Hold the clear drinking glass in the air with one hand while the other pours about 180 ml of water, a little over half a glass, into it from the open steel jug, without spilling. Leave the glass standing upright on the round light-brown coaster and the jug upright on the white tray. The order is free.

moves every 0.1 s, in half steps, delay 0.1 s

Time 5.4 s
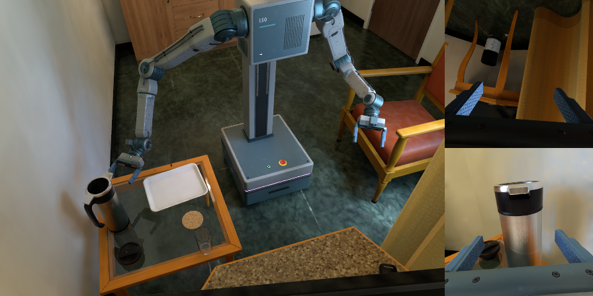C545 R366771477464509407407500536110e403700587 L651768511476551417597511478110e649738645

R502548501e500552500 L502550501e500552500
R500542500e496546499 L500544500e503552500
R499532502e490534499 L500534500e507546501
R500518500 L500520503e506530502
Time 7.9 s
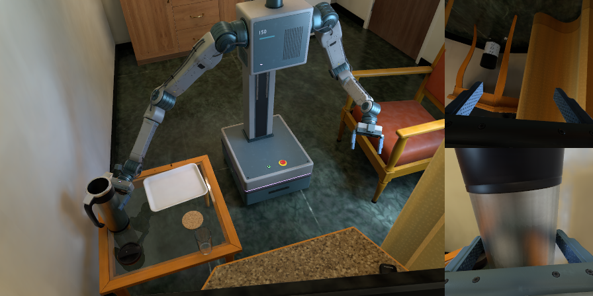C545 R356784452466509406406500534110e415725563 L651777510476551417597511478110e649748645

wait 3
R502496501500500500460
R502496501500500500460
R500496503500500500460
hold
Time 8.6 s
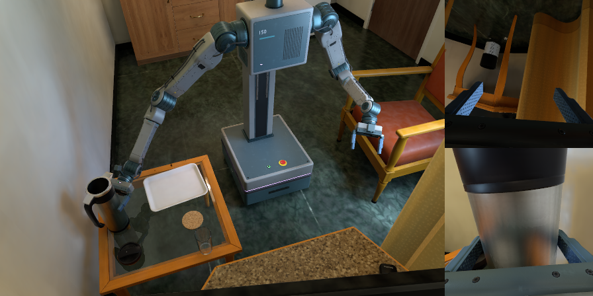C545 R356784451466509407406500534110e415725563 L651777511476551417597511478110e649748645

hold
R502496501499500502460
R502494501499500502490
R502490501499500502490
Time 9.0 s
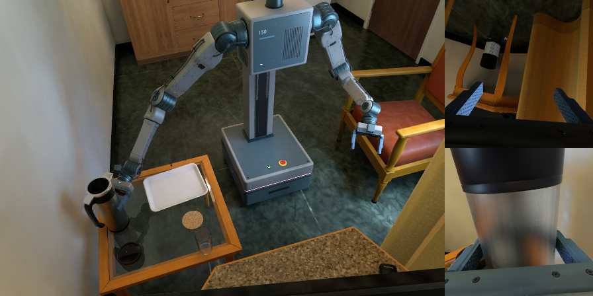C545 R355784452466509407406500534101e415725563 L651777511476551417597511478110e649748645

R502484501499500502490
R505474504499506502500
R508462509497512500500
R517450517497518500500
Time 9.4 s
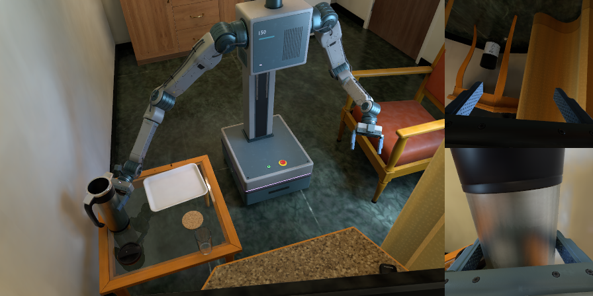C545 R355784452463510408407500538101e413723566 L650777510476551418597510478110e649748645

R527442524496522502500
R541448538497528503500
R555454553499534502500
R565462565497536500500
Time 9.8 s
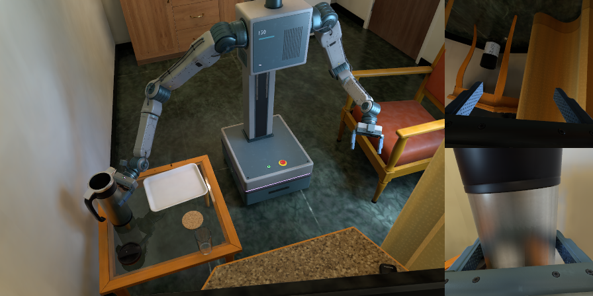C545 R361777457449509414414500551101e407717574 L651777510476551418597510478110e650748645

R576468574498536499500
R580474578497534500500
R582478580497532500500
R585480579497530500500
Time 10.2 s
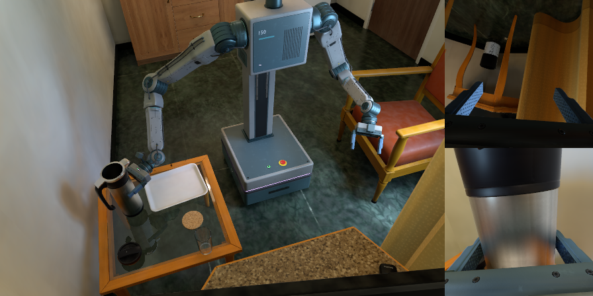C545 R373774469433510426426499567101e405714582 L651777510476551418597510478110e649748645

R585482579496530502500
R586482578496530502500
R586484578496530502500
R587484576496528502500
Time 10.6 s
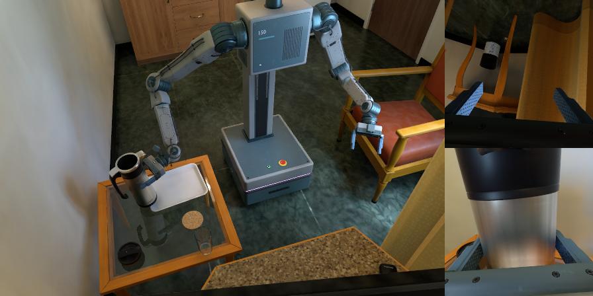C545 R387774482421511439439499579101e409719589 L651777510476551418597510478110e649748645

R589486575495528503500
R590486573495530503500
R591488572495534503500
R588490566495536503500
